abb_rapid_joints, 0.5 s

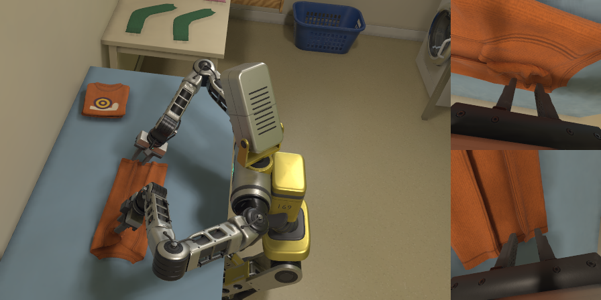R joints 110 46 -110 123 -109 71 -10, 457 -157 46, 47 1 -88, 88 1 47, 32. L joints 114 44 -114 125 65 -70 -93, 461 152 53, 56 0 -83, 0 100 0, 34. Torso joints 240. Base. Camera 183 1096 1368, -2 -72 -70, -99 -6 10
T_ROB_R: MoveAbsJ [110.4,46.4,-109.8,123.0,-109.1,71.5,-9.7], vmax, fine, tool0;
T_ROB_R: g_MoveTo 31.5;
T_ROB_L: MoveAbsJ [113.7,44.4,-113.7,125.4,65.1,-70.3,-92.9], vmax, fine, tool0;
T_ROB_L: g_MoveTo 33.9;
Set_torso [240.3];
Set_base [0.0,0.0,0.0];

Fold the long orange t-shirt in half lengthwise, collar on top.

T_ROB_R: MoveAbsJ [113.2,45.0,-107.6,117.4,-90.4,75.9,-23.2], vmax, fine, tool0;
T_ROB_L: MoveAbsJ [115.0,41.6,-109.7,113.4,85.5,-72.9,-107.6], vmax, fine, tool0;
Set_base [-0.2,0.0,0.0];
